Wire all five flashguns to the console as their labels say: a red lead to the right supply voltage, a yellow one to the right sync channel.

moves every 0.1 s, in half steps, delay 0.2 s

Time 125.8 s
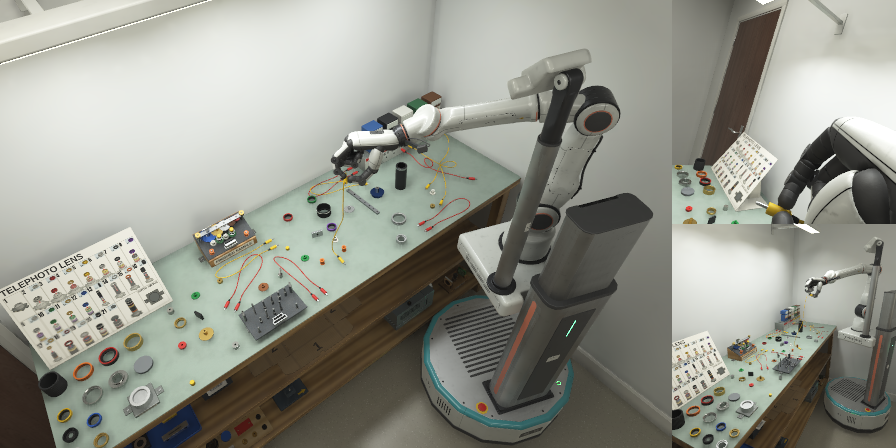C545 R495709504446579469416448514000t525553654i527579656m509564589r485561579l469560572e657665505

R502478489497498502500t500505498i500495498
R503478491499498503500i501495498
R502476492499498503500
R503476493
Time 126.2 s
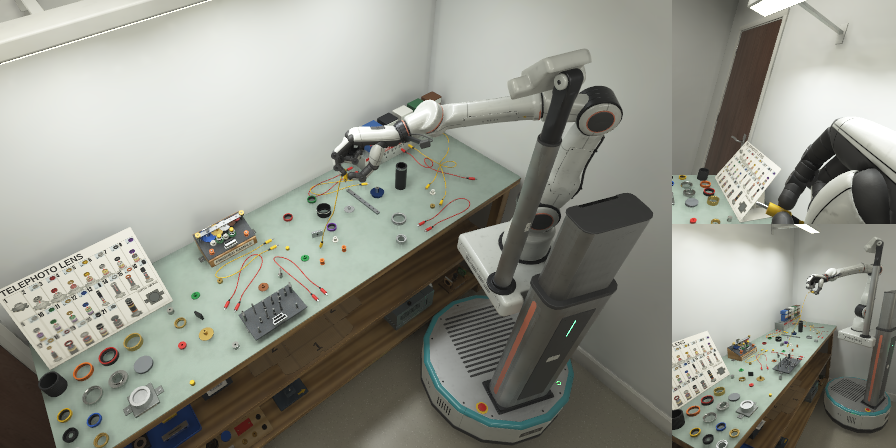C545 R495705501445577468416447514000t524553655i526579657m509564589r485561579l469560572e659665505

R503478493498498501500
R504476492499498503500
R504474495
R504474495499500503500
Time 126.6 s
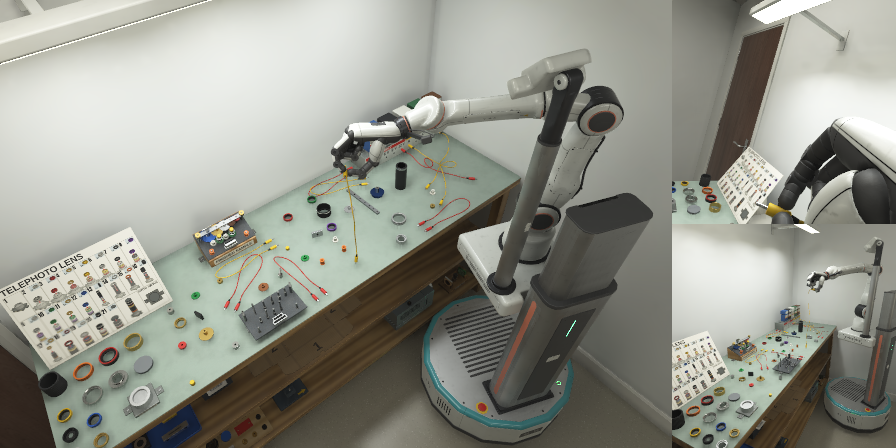C545 R495699499445576467417445513000t524553655i526579657m509564589r485561579l469560572e659665505

R502476496
R502474496
R503476498
R503486498
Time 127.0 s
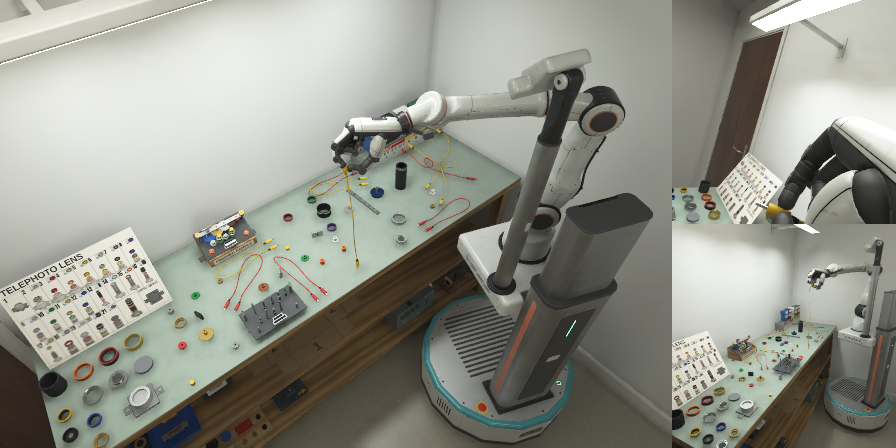C545 R495694498444576467418445513000t524553655i526579657m509564589r485561579l469560572e660665505

R503494501
hold
hold
R503498501
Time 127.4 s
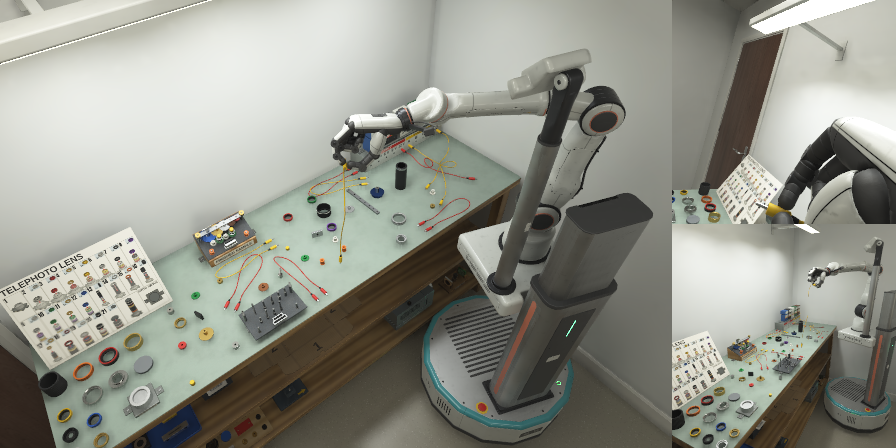C545 R495693498444576466418445513000t524553655i526579657m509564589r485561579l469560572e660665505

hold
R503486501
R503472501501500502500
R504458502i501495497
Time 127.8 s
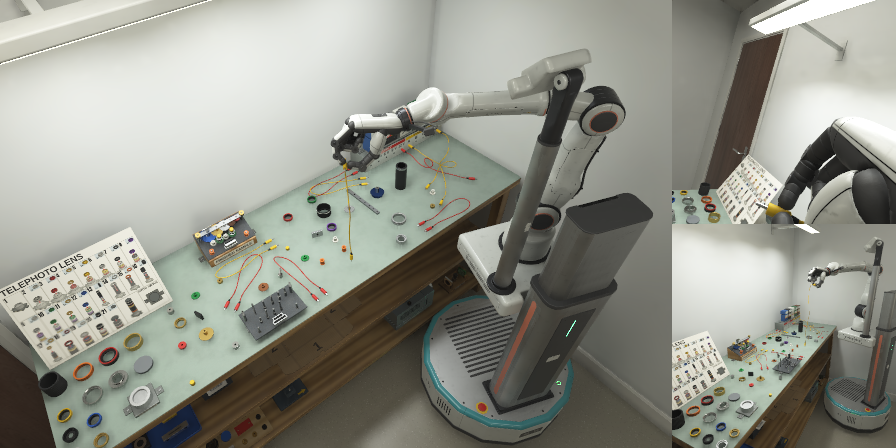C545 R495692498444576467418445513000t524553655i526579657m509564589r485561579l469560572e660665505

R506450506502502499500
R510442512502504496500
R515438519504506495500
R521438529504508492500t501507497i501494497
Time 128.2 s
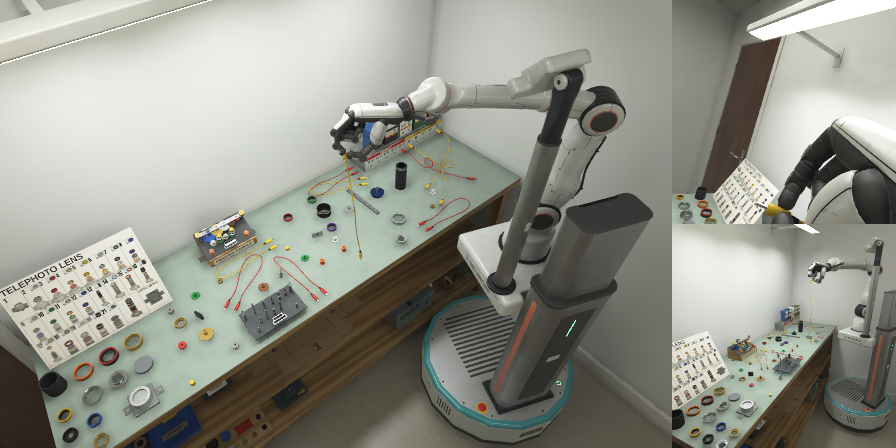C545 R496681499444577468417445514000t524553655i526579657m509564589r485561579l469560572e660665505

R529438541505510489500
R537442557506514487500
R543448570505518485500t501508496i502493496
R549456578503522483500t501509496i502492496
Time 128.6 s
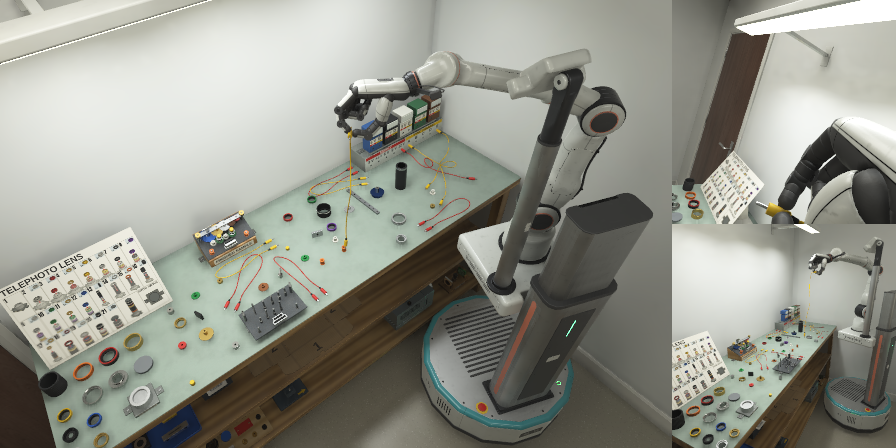C545 R502669508448582475415451519000t524553655i526579657m509564589r485561579l469560572e661666504

R553464585504526481500t501510495i502491495
R558470591502528482500t501511495i501490494
R561476596502530482500i501489494
R565482596501532483500
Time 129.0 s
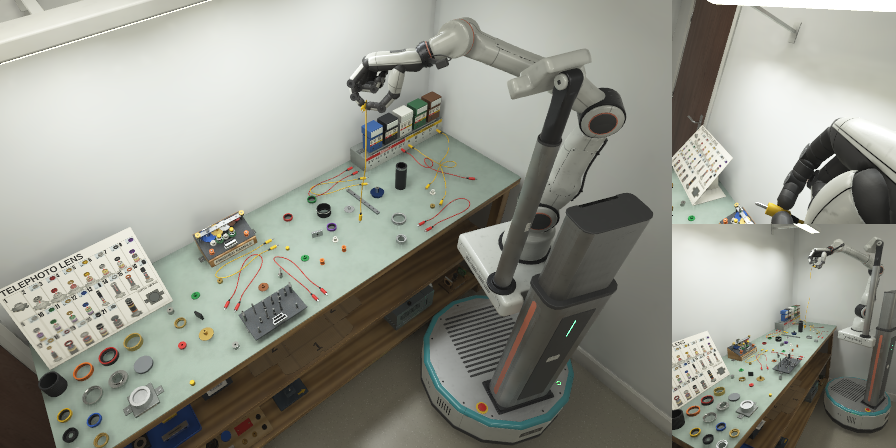C545 R515660530455588486415463537000t525553655i526579657m509564589r485561579l469560572e660666502

R567488595501532483500t501511494
R570492593500534481500
R574498590498536479500
R576504587497536481500
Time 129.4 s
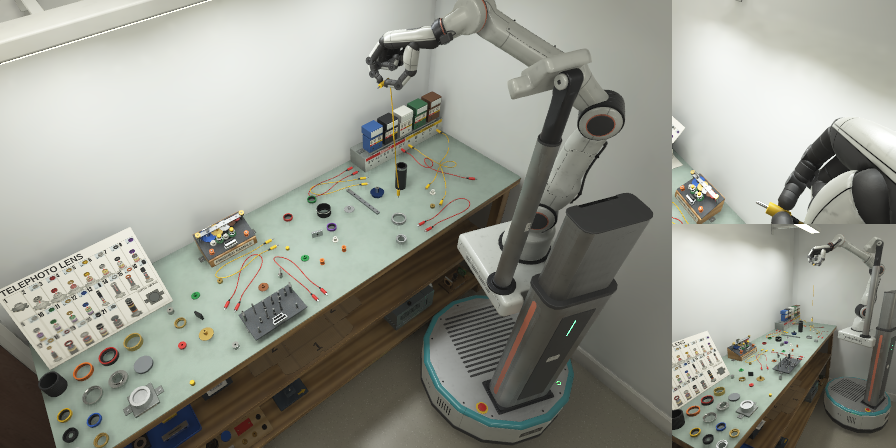C545 R529658548462592494422472556000t525553655i526578657m509564589r485561579l469560572e659666500

R579508584496536483500
R583512582497536485500
R587516577497538485500
R586520573496538486500
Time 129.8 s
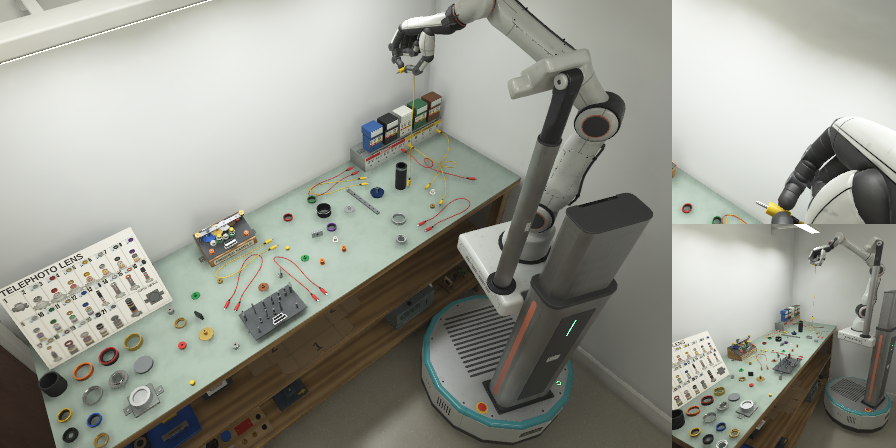C545 R547659567471596499438483577000t525553655i526578657m509564589r485561579l469560572e658666498

R588524572495540484500
R588528569492540481500
R587530567491538482500
R589534566492538484500
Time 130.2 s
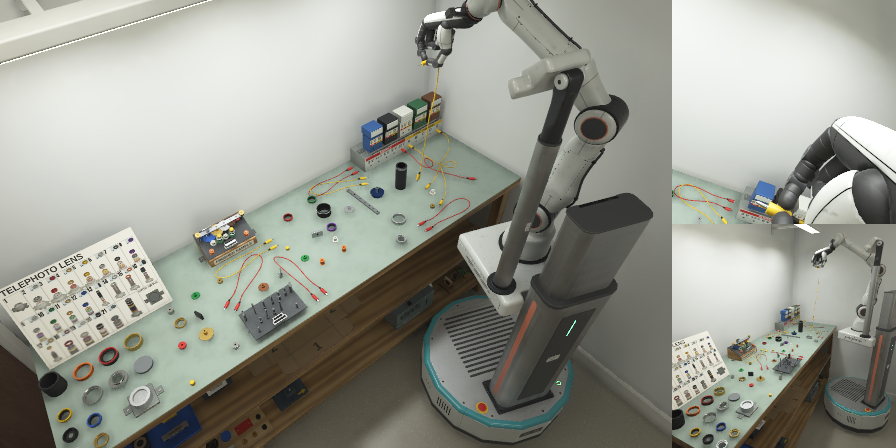C545 R569665584481598500466493594000t525553655i526578657m509564589r485561579l469560572e657666495

R592538564494540487500
R590538561495540492500
R588538557494538494500
R585542557495538496500
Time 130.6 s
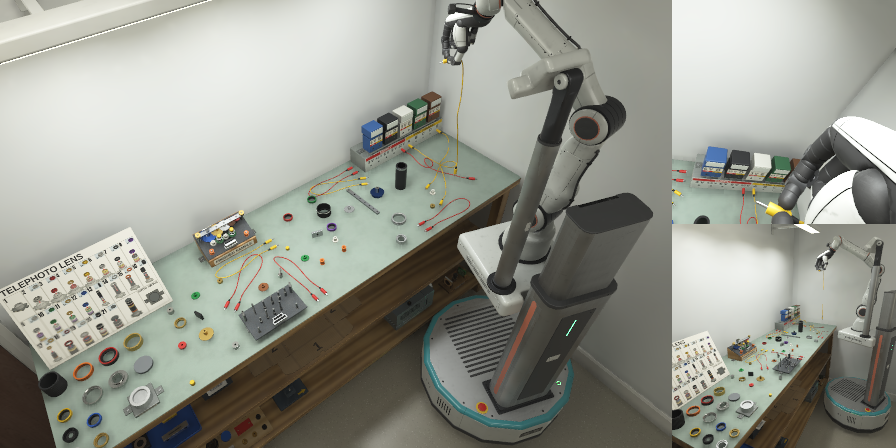C545 R589672597486599499496500600000t525553655i526578657m509564589r485561579l469560572e655666494

R577544552498536497500
R565548544498532497500
R551558534499526498500
R539564527499522498500
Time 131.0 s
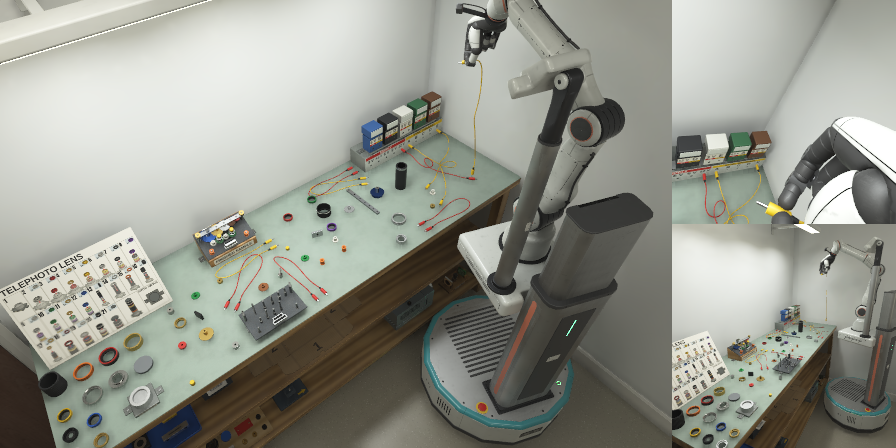C545 R605682607486599500522503598000t525553655i526578657m509564589r485561579l469560572e652666492

R532562520499520498500
R534554519499518498500
R540540521497518499500
R544528524497520499500
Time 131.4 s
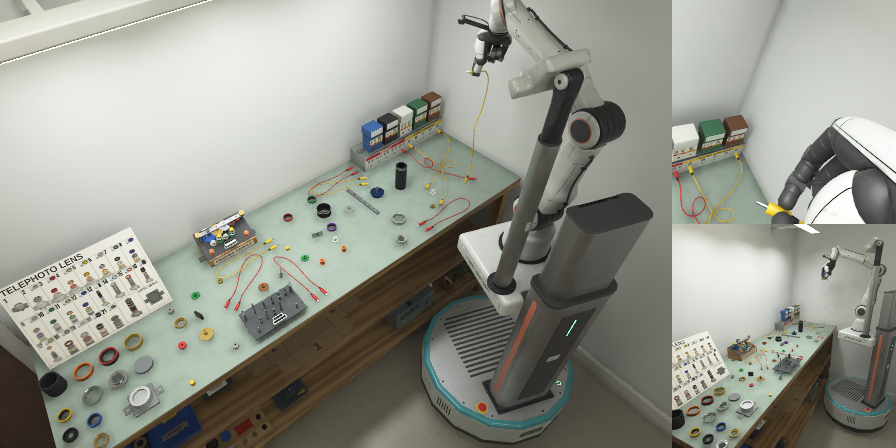C545 R612693611485599501534504594000t525553655i526578657m509564589r485561579l469560572e652666490

R544524524499518498500
R544524524500518500500
R544526524498518501500t500510495i502491495
R543528525497518499500t500509496i502492496
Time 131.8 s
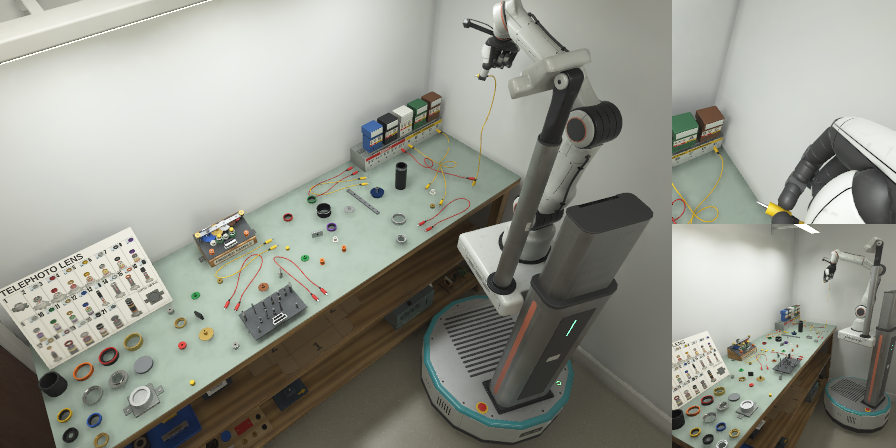C545 R621699617485599501547506588000t525553655i526578657m509564589r485561579l469560572e650666491

R543532525497520499500i502492495
R533522517500514500500t500508496i501493496
Rt500505497i500495497
R502500499
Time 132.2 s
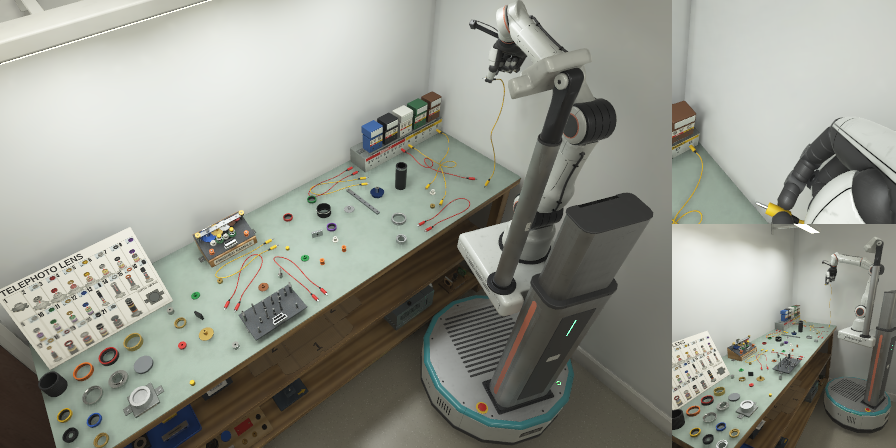C545 R630706622484599502558508581000t524553655i526579657m509564589r485561579l469560572e648665493

Rt500505498
hold
R502498499
hold
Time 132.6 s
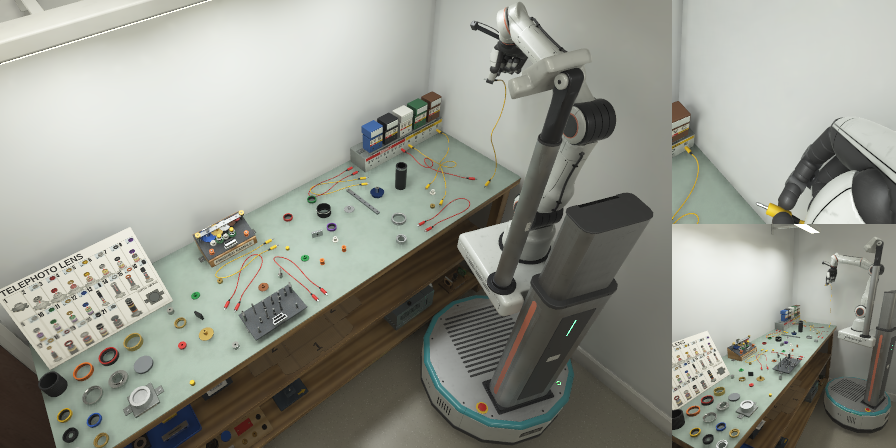C545 R630706622484599502558508581000t524553655i526579657m509564589r485561579l469560572e648665493

hold
R514510507498506501500
R534530519498516501500
R552554528497522502500
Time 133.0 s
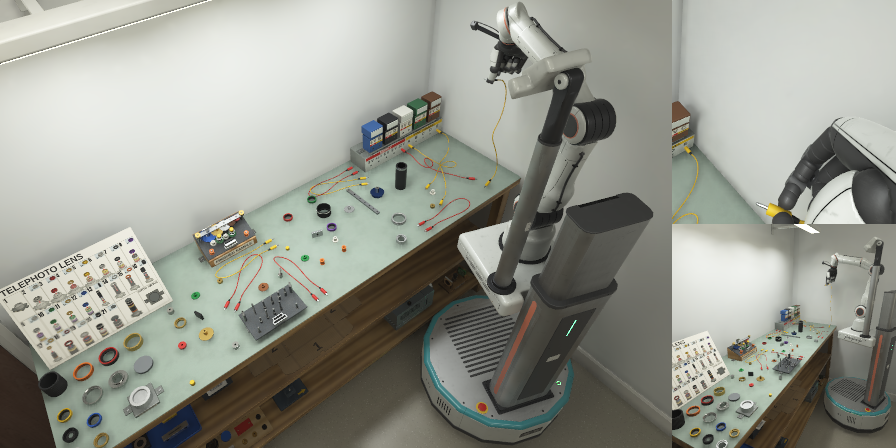C545 R632707623484599502561508579000t524553655i526579657m509564589r485561579l469560572e648665494

R561570534498526504500
R560586533499530506500t501507497i502493496
R553602525502530506500
R540612517504528507500t501509496i502491495
